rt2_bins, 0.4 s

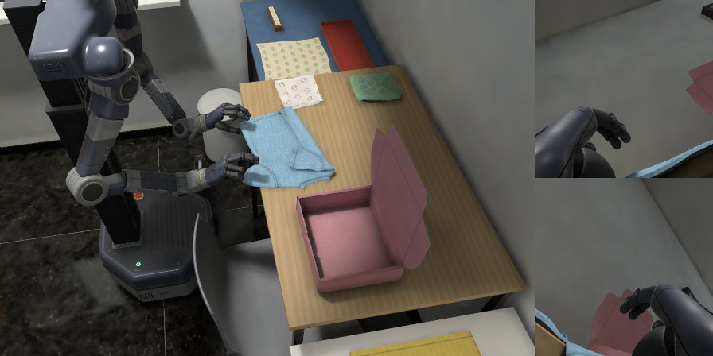R 413 -299 896, 95 -26 -20, 21 0 98, 78, tips 15 0 124, 24 93 125, 6 93 125, -10 40 66, -21 39 60. L 420 -80 884, 91 -37 -20, -21 0 -98, 52, tips 15 -13 124, 24 -80 125, 6 -81 126, -10 -40 66, -21 -39 59. Base. Camera 318 -1222 1996, 10 62 -78, 99 -17 -1

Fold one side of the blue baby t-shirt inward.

0 127 128 125 128 128 128 94 128 133 128 128 122 128 128 123 128 128 128 128 128 128 128 127 127 125 128 128 128 160 128 124 128 128 133 128 128 135 128 128 128 128 128 128 128 128 128 128
